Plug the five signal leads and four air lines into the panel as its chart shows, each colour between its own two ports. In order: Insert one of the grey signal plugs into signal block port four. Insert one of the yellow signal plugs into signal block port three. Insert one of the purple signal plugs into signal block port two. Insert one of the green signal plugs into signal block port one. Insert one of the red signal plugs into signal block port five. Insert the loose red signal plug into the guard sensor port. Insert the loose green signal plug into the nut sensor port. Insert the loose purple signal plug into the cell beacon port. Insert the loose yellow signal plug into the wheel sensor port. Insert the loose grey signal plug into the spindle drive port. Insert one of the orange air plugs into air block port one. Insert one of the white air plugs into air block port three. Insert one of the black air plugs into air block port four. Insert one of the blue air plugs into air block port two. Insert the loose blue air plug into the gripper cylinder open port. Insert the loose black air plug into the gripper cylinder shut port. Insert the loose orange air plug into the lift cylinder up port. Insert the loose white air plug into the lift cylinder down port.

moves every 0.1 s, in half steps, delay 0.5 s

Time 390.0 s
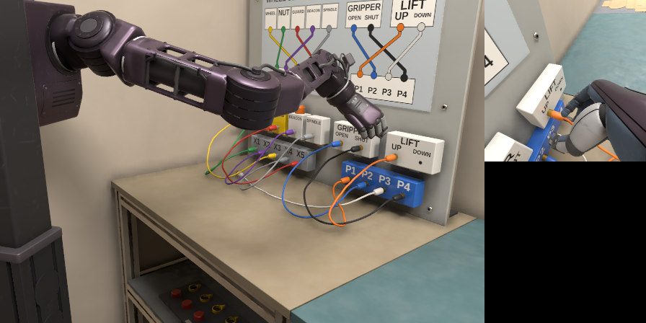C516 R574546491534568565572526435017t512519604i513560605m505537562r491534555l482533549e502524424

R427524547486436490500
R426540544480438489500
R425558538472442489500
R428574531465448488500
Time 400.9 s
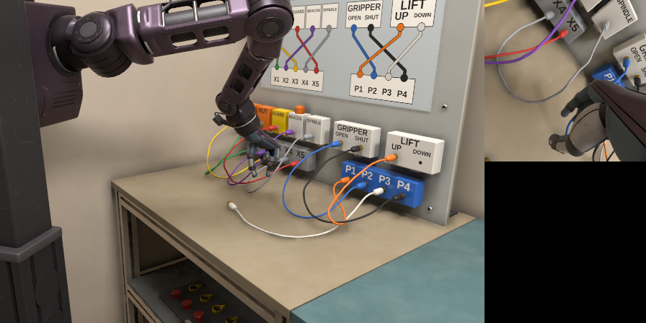C516 R513581506495599484584512553017t512519604i513560606m505537562r491534555l482533549e512489450

R485510460526510510500e494514465
R493506475517508505500e490522453
R495504481513506504500e483528440
R494504479513504504500e478530433
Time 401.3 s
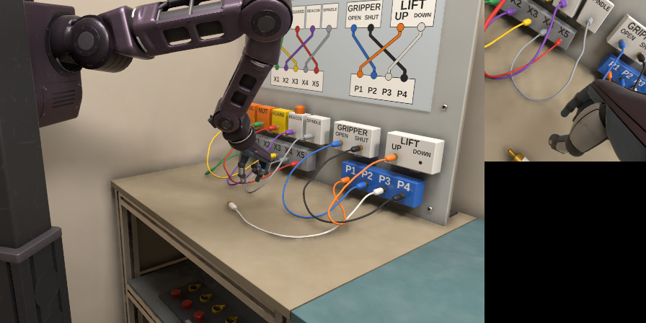C516 R507583498484596523587503549017t512519604i513560606m505537562r491534555l482533549e510486440

R492506479513504504500e474536432
R492506479515506503500e469536426
R492510477515506505500e460544424
R489516473518508507500
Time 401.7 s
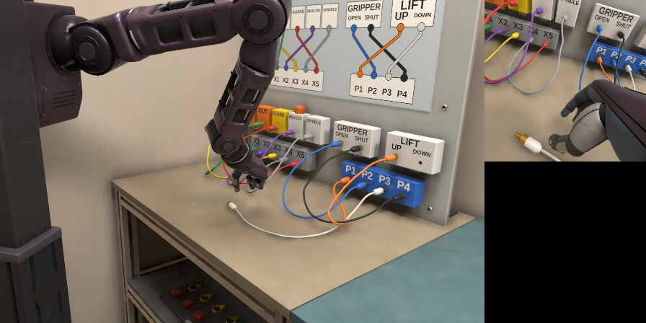C516 R505585490480589541590500543017t512519604i513560606m505537562r491534555l482533549e508490430

R488520476516506507500
R489514486509504505500e461538450
hold
hold
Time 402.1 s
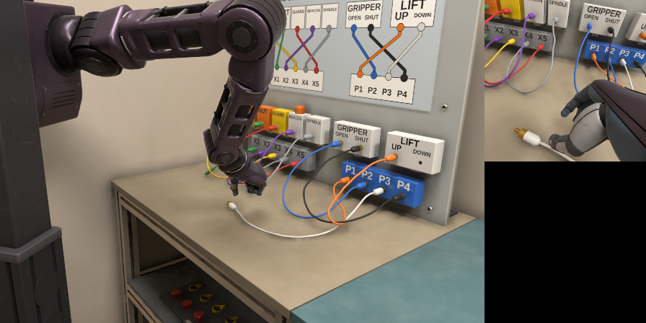C516 R504586486479584551592499540017t512519604i513560606m505537562r491534555l482533549e501497416

R499500504500500500500
hold
hold
hold
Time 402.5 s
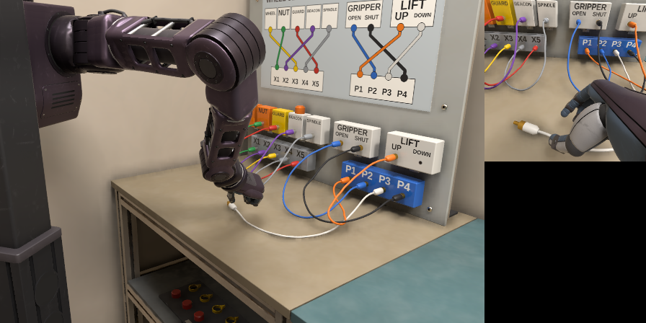C516 R502588482478578558593499536017t512519604i513560606m505537562r491534555l482533549e494505405

hold
R498464502e482482479
R498428502
R496406501e459442463
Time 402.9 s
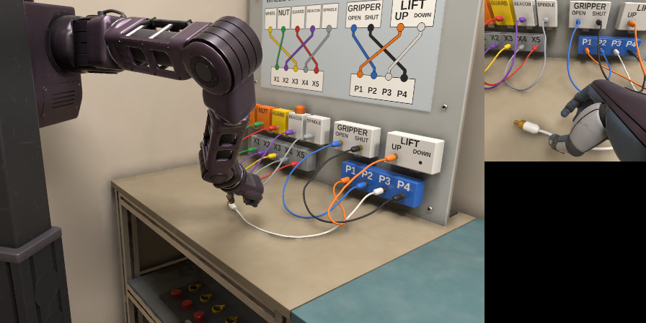C516 R502589482478578558593499536017t512519604i513560606m505537562r491534555l482533549e494505405

R496412501e460446471
R498442502e472464479
R499476504
hold
hold
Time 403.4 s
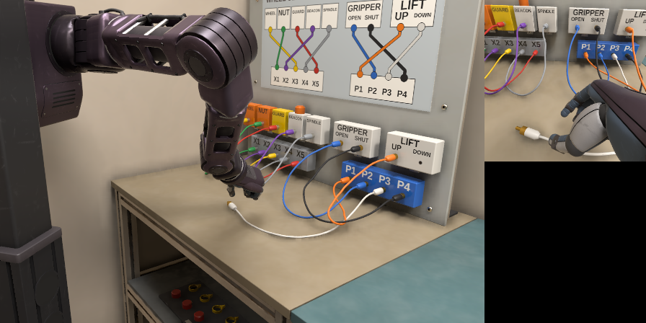C516 R502580482478578558593499536017t512519604i513560606m505537562r491534555l482533549e489497401

hold
hold
hold
R500500502
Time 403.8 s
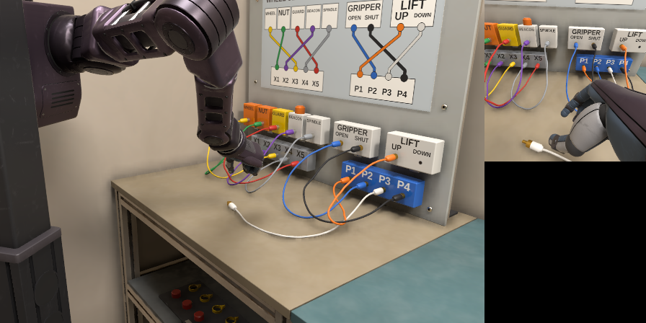C516 R502570482478578558593499536017t512519604i513560606m505537562r491534555l482533549e486493398

hold
R500500502
hold
hold
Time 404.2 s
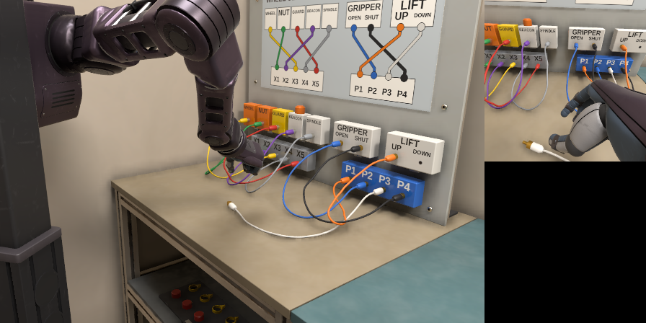C516 R502570482478578558593499536017t512519604i513560606m505537562r491534555l482533549e486493398

hold
R501498506500498498500
R504496509497496496500
R507492515497494494500
R510490521494492491500
R511486528494490489500
R511484537494486487500
R508484545494484487500
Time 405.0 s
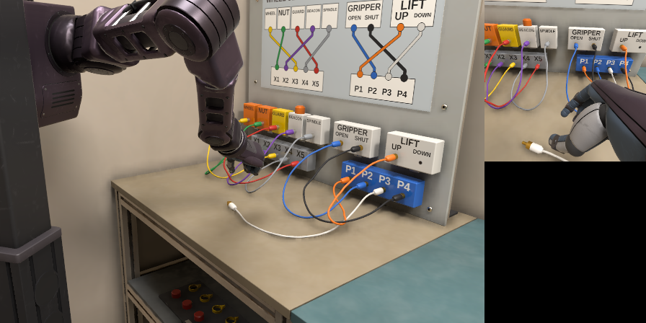C516 R502570483478578558593498537017t512519604i513560606m505537562r491534555l482533549e486492399

R504486554492480487500
R499488561492478487500
R490490571494476487500e544492563
R479492577496476489500e543500570
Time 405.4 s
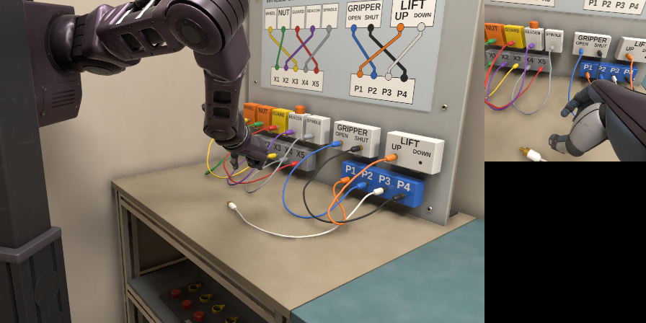C516 R504568487480582554590494543017t512519604i513560606m505537562r491534555l482533549e491489404

R468496583497476492500e543506572
R458500585499476494500e539522572
R450504584500476498500e536530567
R441506582500478502500e532540563
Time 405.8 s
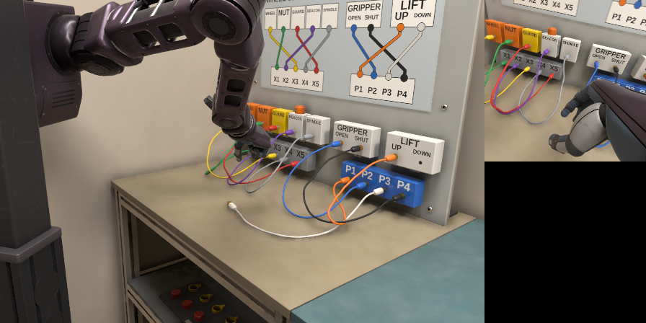C516 R505565497480586547582489556017t512519604i513560606m505537562r491534555l482533549e499487415

R434508577503480506500e525554561
R431508571503484508500e519564551
R432508563504488511500e514570542
R436506552505492515500e506570533
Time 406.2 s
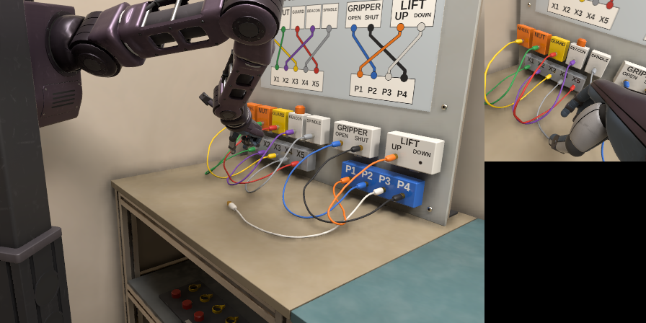C516 R499565513477588541571486569017t512519604i513560606m505537562r491534555l482533549e507490429

R445504542505496517500
R457502532503500518500e497556517
R470502524501504518500e484584491
R486506511501510518500e474594470
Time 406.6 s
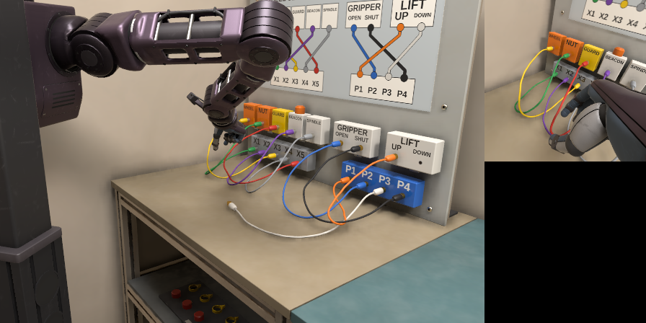C516 R486567528468587539562488578017t512519604i513560606m505537562r491534555l482533549e512503440

R504504499501514518500e468586457
R516504489499516516500e467566453
R525506481499518514500e465554451
R534508474496520513500e464546447
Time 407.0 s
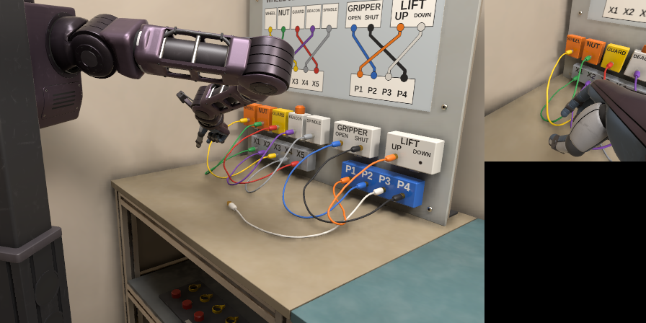C516 R475567536457581540561494579017t512519604i513560606m505537562r491534555l482533549e511516444

R540510464496520511500e462538444
R545510457494520509500e461528442
R547508453493520507500e462520444
R546508449493520505500e464512447
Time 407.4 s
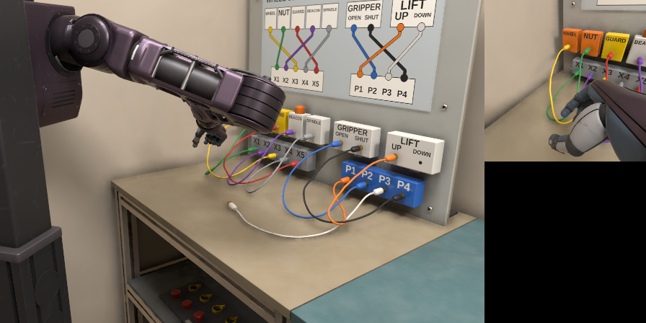C516 R476569535451576544568502573017t512519604i513560606m505537562r491534555l482533549e505531435

R544508450494516503500e467506451
R538506453494514501500e470502457
R533504460494512501500e473500464
R526502465494510499500
